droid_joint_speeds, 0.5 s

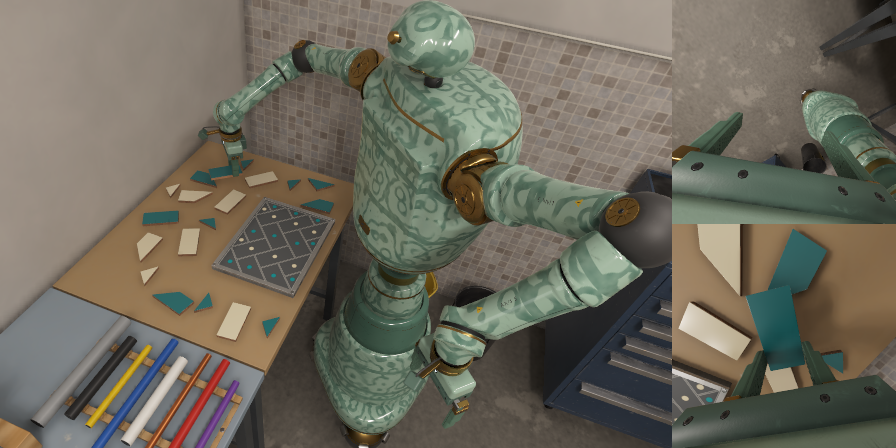R joints 37 76 -62 87 98 -73 33, 365 -520 860, 0 -1 -100, -1 -100 1, 49. L joints 2 126 -46 138 93 -37 46, 212 441 997, 0 0 -100, -1 -100 0, 110. Torso joints 406. Base. Camera 599 713 1808, -33 -64 -69, -92 39 8

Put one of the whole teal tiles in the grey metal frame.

[0.02, -0.07, -0.24, 0.83, -0.48, -0.16, -0.21, 0.64, 0.00, 0.00, 0.00, 0.00, 0.00, 0.00, 0.00, 0.00, 0.000, 0.000, 0.000, 0.000]
